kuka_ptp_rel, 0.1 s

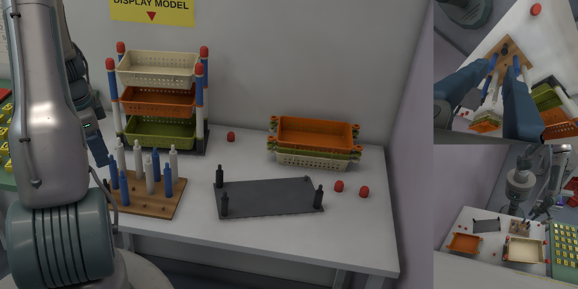R joints -41 32 116 -21 33 103, 427 285 160, 13 -14 -98, 69 72 -1, 33. Torso joints 253. Base. Camera -262 -369 849, 73 36 -59, 45 -89 1

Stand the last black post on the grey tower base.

PTP_REL {A1 -0.08, A2 0.42, A3 0.13, A4 -0.34, A5 -0.63, A6 0.94}
